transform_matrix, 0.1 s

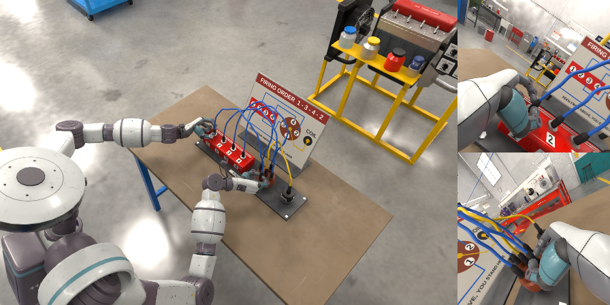R 855 -102 93, 91 12 -41, 13 -99 0, 2, tips 28 42 133, 27 72 136, 9 56 78. L 870 258 82, 54 -71 -44, -79 -61 1, 1, tips 28 -42 133, 35 -70 135, 9 -56 78. Base. Camera 173 -640 1369, 41 46 -79, 75 -66 0
right matrix: 0.402 0.130 0.906 0.855 0.056 -0.991 0.118 -0.102 0.914 0.004 -0.406 0.093; gripper: 0.002; thumb: 0.028 0.042 0.133; index: 0.027 0.072 0.136; middle: 0.009 0.056 0.078
left matrix: 0.273 -0.793 0.544 0.870 -0.346 -0.609 -0.714 0.258 0.898 0.006 -0.440 0.082; gripper: 0.001; thumb: 0.028 -0.042 0.133; index: 0.035 -0.070 0.135; middle: 0.009 -0.056 0.078
base: 0.000 0.000 0.000

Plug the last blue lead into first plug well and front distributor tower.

right matrix: 0.401 0.131 0.907 0.855 0.056 -0.991 0.118 -0.102 0.915 0.004 -0.404 0.094; gripper: 0.001; thumb: 0.027 0.058 0.125; index: 0.031 0.056 0.126
left matrix: 0.267 -0.794 0.546 0.871 -0.349 -0.608 -0.714 0.259 0.898 0.001 -0.440 0.083; gripper: 0.000; thumb: 0.027 -0.058 0.125; index: 0.030 -0.057 0.127
